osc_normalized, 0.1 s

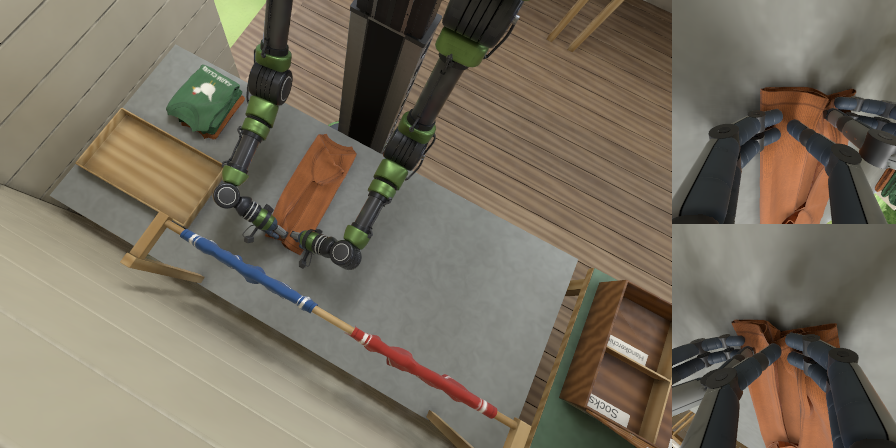R 582 1 31, -1 41 -91, 3 -91 -41, 5, tips 0 -12 145, 12 10 147, -12 10 147. L 567 73 25, 2 -40 -92, 3 -92 40, 5, tips 0 12 146, 12 -10 146, -12 -10 146. Base. Camera 726 236 1157, -23 -8 -97, -50 86 5

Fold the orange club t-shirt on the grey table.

[-0.003, -0.001, -0.006, 0.000, 0.000, 0.000, 0.93, 0.000, 0.000, 0.000, 0.000, 0.000, 0.000, 0.000, 0.000, 0.000, 0.000, 0.000, -0.003, 0.000, 0.000, 0.000, 0.92, 0.000, 0.000, 0.000, 0.000, 0.000, 0.000, 0.000, 0.000, 0.000, 0.000, 0.000, 0.000]
